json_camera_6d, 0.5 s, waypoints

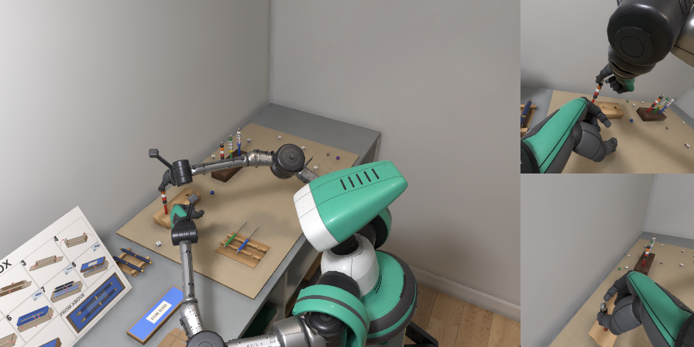R -327 37 1523, -58 56 59, 26 -57 78, 12, tips 15 28 124, 15 66 126, 6 43 72, -10 41 65, -22 40 59. L -207 119 1460, 45 -3 89, 86 30 -42, 11, tips 15 -29 124, 16 -66 125, 6 -43 74, -10 -40 66, -22 -39 59. Base. Camera 1092, 1 -81 -58
{"right": {"position": [-0.327, 0.037, 1.523], "rotation": [-0.773, -0.606, -0.186, 0.256, -0.566, 0.784], "gripper": 0.012, "thumb": [0.015, 0.028, 0.124], "index": [0.015, 0.066, 0.126], "middle": [0.006, 0.043, 0.072], "ring": [-0.010, 0.041, 0.065], "little": [-0.022, 0.040, 0.059]}, "left": {"position": [-0.207, 0.119, 1.460], "rotation": [0.256, -0.953, -0.163, 0.857, 0.302, -0.418], "gripper": 0.011, "thumb": [0.015, -0.029, 0.124], "index": [0.016, -0.066, 0.125], "middle": [0.006, -0.043, 0.074], "ring": [-0.010, -0.040, 0.066], "little": [-0.022, -0.039, 0.059]}, "base": [0.000, 0.000, 0.000]}

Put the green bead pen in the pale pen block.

{"right": {"position": [-0.324, 0.023, 1.513], "rotation": [-0.776, -0.603, -0.185, 0.256, -0.568, 0.782], "gripper": 0.012, "thumb": [0.015, 0.028, 0.124], "index": [0.015, 0.065, 0.126], "middle": [0.006, 0.044, 0.074], "ring": [-0.010, 0.041, 0.066], "little": [-0.021, 0.039, 0.060]}, "left": {"position": [-0.203, 0.115, 1.462], "rotation": [0.257, -0.952, -0.164, 0.855, 0.304, -0.420], "gripper": 0.011, "thumb": [0.015, -0.028, 0.124], "index": [0.015, -0.065, 0.125], "middle": [0.006, -0.043, 0.074], "ring": [-0.010, -0.040, 0.065], "little": [-0.021, -0.039, 0.059]}, "base": [0.000, -0.001, 0.000]}
